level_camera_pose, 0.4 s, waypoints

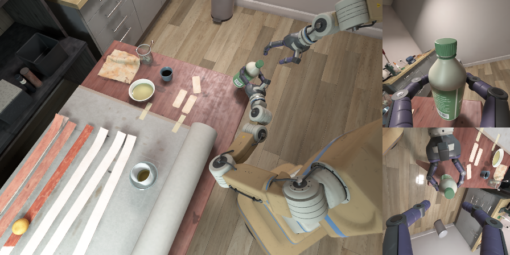R 266 759 659, -43 87 25, -85 -48 19, 60, tips 0 -39 146, 0 38 146. L 198 877 689, -3 10 99, 91 41 -2, 59, tips 0 41 146, 0 -35 146. Camera 1022, -7 90 44, 100 7 0
R567690415457587525415452519060t500500500i500500500 L549719422497510599591541498059t500500500i500500500

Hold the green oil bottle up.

Ri500500501 L552719422495507600590544501044t500476495i500535488
